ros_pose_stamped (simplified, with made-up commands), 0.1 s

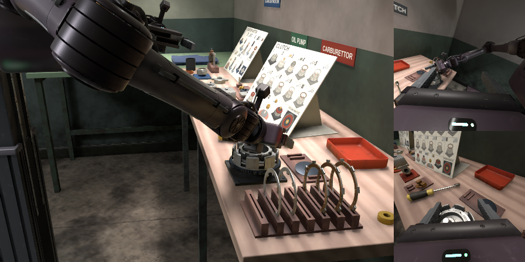R 571 -122 50, 59 64 -49, 74 -68 0, 88. L 344 86 271, 27 -96 -7, -93 -28 25, 110. Base. Camera 284 -906 388, 12 93 -36, 99 -13 -1
right_pose: {position: {x: 0.5708, y: -0.1221, z: 0.0499}, orientation: {x: -0.791, y: -0.348, z: -0.461, w: 0.202}}
right_gripper: {position: 0.0880}
left_pose: {position: {x: 0.3444, y: 0.0856, z: 0.2713}, orientation: {x: 0.634, y: -0.364, z: 0.486, w: 0.479}}
left_gripper: {position: 0.1100}
base: {forward: 0.0000, left: 0.0000, turn_left: 0.000}

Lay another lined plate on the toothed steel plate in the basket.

right_pose: {position: {x: 0.5679, y: -0.1244, z: 0.0551}, orientation: {x: -0.791, y: -0.348, z: -0.461, w: 0.202}}
right_gripper: {position: 0.1100}
left_pose: {position: {x: 0.3444, y: 0.0856, z: 0.2713}, orientation: {x: 0.634, y: -0.364, z: 0.486, w: 0.480}}
base: {forward: 0.0000, left: 0.0001, turn_left: 0.000}
